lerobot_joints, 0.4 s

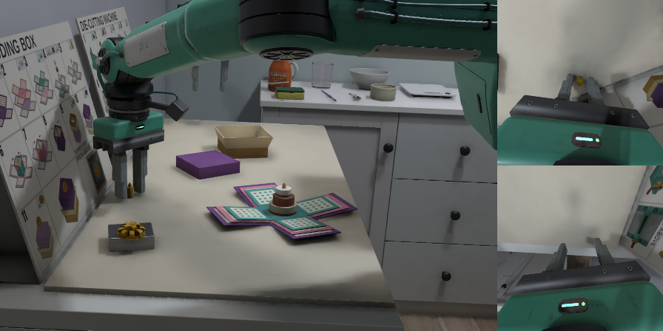R joints 90 51 -90 85 -91 89 -77, 662 -360 947, 2 0 -100, 93 36 2, 55. L joints 94 26 -110 76 98 -73 18, 696 159 865, 0 0 -100, 50 87 0, 29. Torso joints 598. Camera 398 1105 1213, 10 -95 -30, -99 -12 4
{"right_j1.pos": 90.1, "right_j2.pos": 51.3, "right_j3.pos": -90.0, "right_j4.pos": 85.4, "right_j5.pos": -90.6, "right_j6.pos": 89.0, "right_j7.pos": -76.7, "right_grip.pos": 50, "left_j1.pos": 94.3, "left_j2.pos": 26.4, "left_j3.pos": -109.9, "left_j4.pos": 76.0, "left_j5.pos": 98.1, "left_j6.pos": -73.1, "left_j7.pos": 18.0, "left_grip.pos": 26, "t1.pos": 597.8}

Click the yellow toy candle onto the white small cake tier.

{"right_j1.pos": 90.1, "right_j2.pos": 51.3, "right_j3.pos": -90.0, "right_j4.pos": 85.4, "right_j5.pos": -90.6, "right_j6.pos": 89.0, "right_j7.pos": -76.7, "right_grip.pos": 50, "left_j1.pos": 94.3, "left_j2.pos": 26.4, "left_j3.pos": -109.9, "left_j4.pos": 76.1, "left_j5.pos": 98.1, "left_j6.pos": -73.1, "left_j7.pos": 18.0, "left_grip.pos": 7, "t1.pos": 597.8}
